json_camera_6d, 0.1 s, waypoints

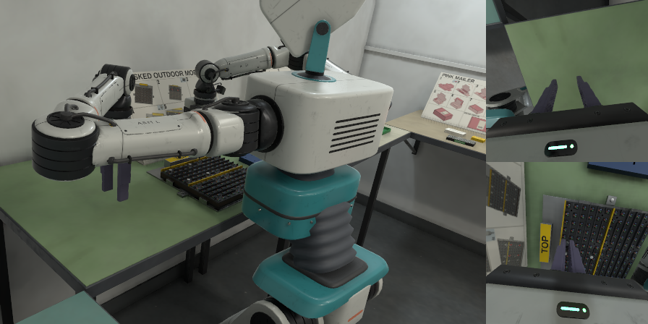R -139 -31 1316, -12 92 38, 76 34 -56, 8. L -298 66 957, -13 92 38, -76 -34 56, 50. Base. Camera 551, 13 -92 -38
{"right": {"position": [-0.139, -0.031, 1.316], "rotation": [0.643, -0.216, 0.735, 0.756, 0.335, -0.563], "gripper": 0.008}, "left": {"position": [-0.298, 0.066, 0.957], "rotation": [-0.638, 0.215, -0.739, -0.759, -0.338, 0.556], "gripper": 0.050}, "base": [0.000, 0.000, 0.000]}

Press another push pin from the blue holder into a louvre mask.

{"right": {"position": [-0.140, -0.020, 1.321], "rotation": [0.637, -0.222, 0.738, 0.761, 0.337, -0.555], "gripper": 0.000}, "left": {"position": [-0.297, 0.066, 0.958], "rotation": [-0.639, 0.219, -0.737, -0.759, -0.335, 0.559], "gripper": 0.050}, "base": [0.000, 0.000, -0.001]}
